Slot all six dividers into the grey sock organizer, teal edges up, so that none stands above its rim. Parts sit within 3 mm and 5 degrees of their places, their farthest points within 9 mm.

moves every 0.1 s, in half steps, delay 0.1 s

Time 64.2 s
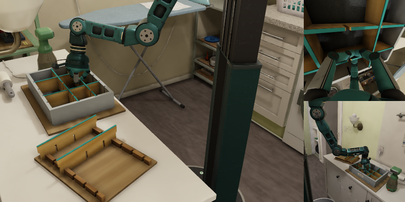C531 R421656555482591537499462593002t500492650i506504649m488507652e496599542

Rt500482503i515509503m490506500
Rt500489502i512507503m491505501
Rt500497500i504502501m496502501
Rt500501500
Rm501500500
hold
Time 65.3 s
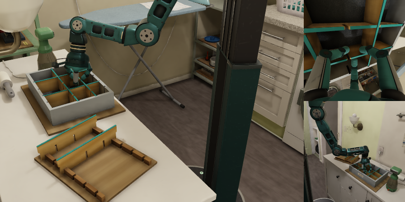C531 R421654555482591537499462593031t500476653i521512652m479512652e497599542

R502454494499498502500
R505450472492490506500
R515458438481476512500
R522470410475464519500
R525484396474460521500
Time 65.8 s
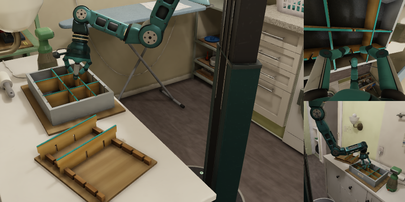C531 R423643545471592525490471595031t500476653i521512652m479512652e500600541

R524492392477460518500
R523498390481462512500
R521500391485464507500
R521502389491466501500
R521502389496468492500
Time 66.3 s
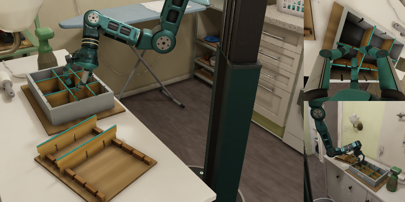C531 R429641511457590493456485588031t500476653i521512652m479512652e510604535

R521502389499470485500
R521502389500470481500
R523506390502468475500
R520514403502470475500
R518522422501474477500
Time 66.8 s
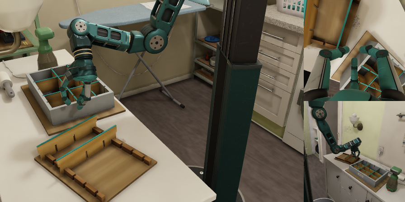C531 R436643481477596485431495572031t500476653i521512652m479512652e498598525

R513528450501482484500
R507526479501492492500
R503520497
hold
hold
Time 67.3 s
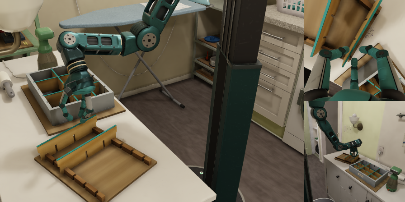C531 R438649474486598485425500566031t500476653i521512652m479512652e493596521

hold
hold
R498514499t500505500i496498500m504498500
R500526500
R500530500t500505500i496498500m504498500
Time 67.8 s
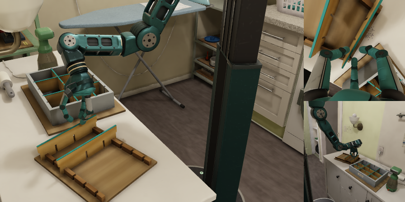C531 R438651475486598485425500566027t500479653i519511652m481511652e493596521

R500528500t500505500i496498500m504498500
R500522500t500505500i496498500m504498500
R500514500t500505500i496497500m504498500
R500506500t500505500i496497500m504498500
Rt500505500i496497500m504498500
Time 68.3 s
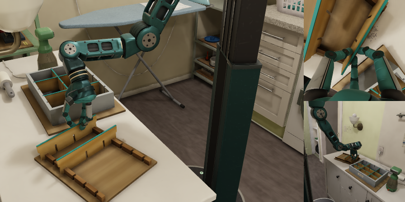C531 R438657474486598484425500566012t500487653i513508653m487508652e493596521

Rt500501500i495497500m504498500
Ri495497499m501500500
Ri494496499
Ri494497499
Ri494497499
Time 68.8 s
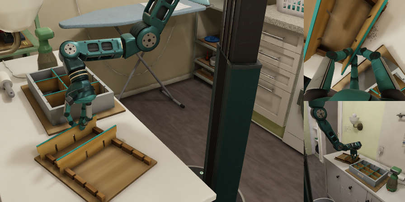C531 R438657474486598484425500566008t500486654i509505654m489507653e493596521

Rt500512494i487492491m513493493
Rt500523487i475486480m525486482
Rt500530480i468481469m531482473
R500498500i470483472
R500488500
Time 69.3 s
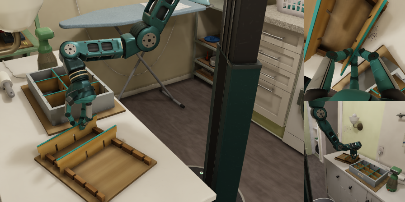C531 R438657474486598484425500566000t500488653i505503651m494503649e493596521

R498474499500498500500
R496458499499496502500
R489446494501494504500
R469450481499478515500
R448460467500462523500
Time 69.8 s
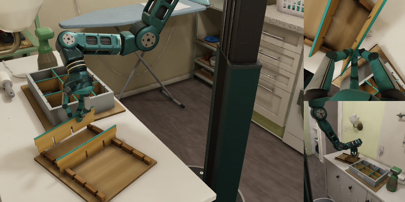C531 R435646473482597483420496559000t500488653i505503651m494503649e491594519

R440474465501452528500
R441486469502448530500
R448492480505446529500
R455492491505446529500
R460492501507448530500
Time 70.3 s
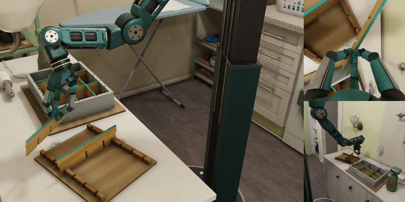C531 R419642466468591473406471515000t500488653i505503651m494503649e481585512

R463494510509448529500
R466492518511448529500
R470492526513448530500
R476490532515450530500t500529481i471483474m527484476
R481486538517450529500
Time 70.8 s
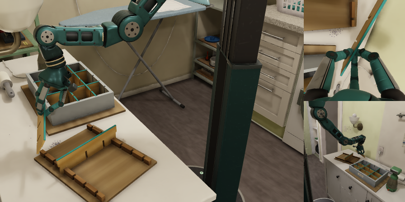C531 R410640470459584465419449471000t500488652i505503651m494503649e479584512

R488480542520450528500
R493478544521450526500
R497474546521448524500
R501468545524448523500
R505464542526450522500
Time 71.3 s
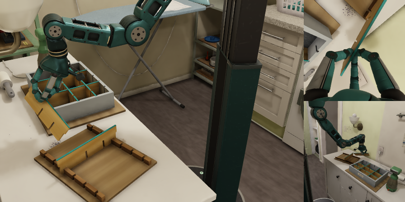C531 R408634482457581460458443429000t500488653i505503651m494503649e484589517

R505462540528450518500
R508460539532450513500
R510458537533450509500
R511456536532450505500
R512458538534450499500t500530480i472483474
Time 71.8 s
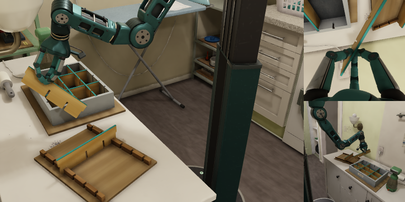C531 R410621494466587465509467406000t500488653i505503651m494503649e488592519

R515462543534450493500
R519474549534452486500t500529481i470483472
R527504556536456481500
R535538558536462476500
R529564550532470469500
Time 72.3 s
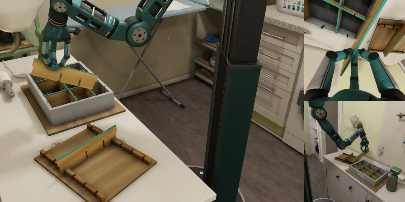C531 R416618507487598484544491411000t500488653i505503651m494503649e486591520

R516574535526480462500
R495562515519490462500
R482544498513498468500
R483530494507500479500
R493524496503500491500
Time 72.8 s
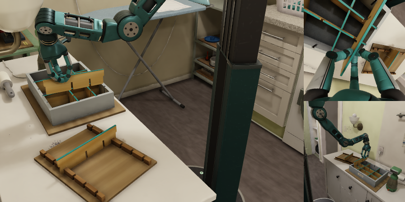C531 R418635513522598503553491416000t500488653i505503651m494503649e477584518

R500516500
R502508501
hold
hold
hold
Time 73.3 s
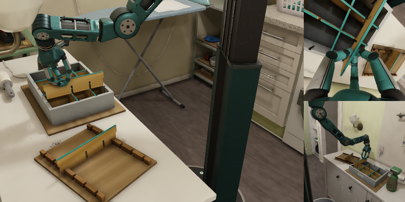C531 R418637513522597503553491416000t500488653i505503651m494503649e476583518

hold
R502500501
hold
hold
hold
